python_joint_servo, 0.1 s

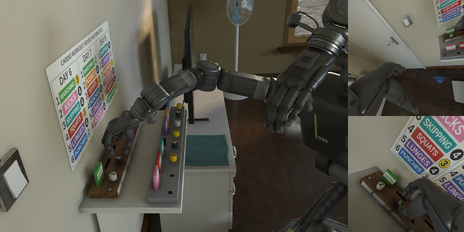R joints 124 41 -102 68 -115 67 -126, 742 -354 934, 15 -10 -98, 91 -38 18, 27, tips 15 26 125, 24 68 125, 6 68 125, -10 39 64, -21 39 59. L joints 154 27 -88 80 100 -100 53, 509 112 1179, 0 0 -100, -100 0 0, 96, tips 15 12 123, 21 -106 124, 4 -106 125, -13 -107 122, -28 -104 102. Torso joints 126. Base. Camera 1011 503 1501, -44 -77 -46, -85 52 -7
right.servo_j([2.170, 0.711, -1.779, 1.181, -2.011, 1.174, -2.197])
right.gripper.move(0.027)
right.move_thumb(0.015, 0.026, 0.125)
right.move_index(0.024, 0.068, 0.125)
right.move_middle(0.006, 0.068, 0.125)
right.move_ring(-0.010, 0.039, 0.064)
right.move_little(-0.021, 0.039, 0.059)
left.servo_j([2.692, 0.475, -1.535, 1.388, 1.737, -1.737, 0.931])
left.gripper.move(0.096)
left.move_thumb(0.015, 0.012, 0.123)
left.move_index(0.021, -0.106, 0.124)
left.move_middle(0.004, -0.106, 0.125)
left.move_ring(-0.013, -0.107, 0.122)
left.move_little(-0.028, -0.104, 0.102)
torso.move(0.126)
base.move(0.000, 0.000, 0.000)

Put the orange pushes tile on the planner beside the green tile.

right.servo_j([2.243, 0.798, -1.777, 1.311, -2.041, 1.253, -2.146])
right.move_middle(0.006, 0.067, 0.125)
right.move_ring(-0.010, 0.039, 0.065)
right.move_little(-0.021, 0.039, 0.060)
left.servo_j([2.692, 0.474, -1.535, 1.388, 1.737, -1.737, 0.932])
